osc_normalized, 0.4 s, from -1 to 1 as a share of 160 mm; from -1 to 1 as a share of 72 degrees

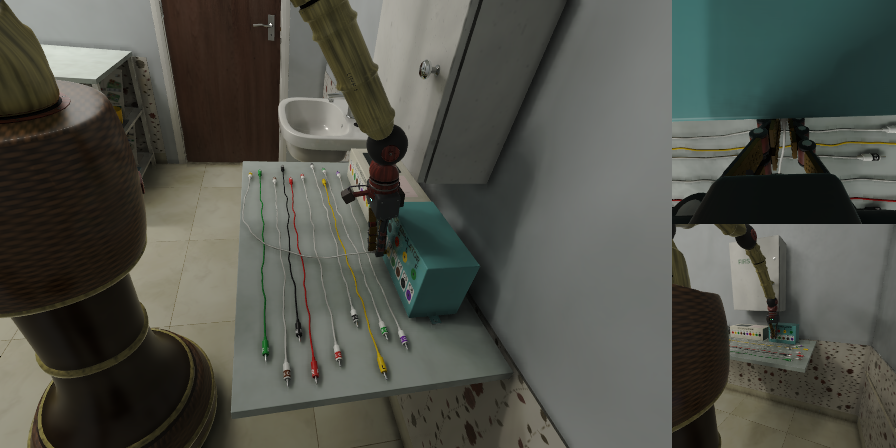R 676 -298 62, 12 -4 -99, -32 -95 0, 11. Base. Camera 207 -769 604, 46 66 -60, 86 -50 11

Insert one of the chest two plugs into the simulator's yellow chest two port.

[0.015, -0.008, 0.011, -0.003, -0.005, -0.001, 1.00, 0.000, 0.000, 0.000]
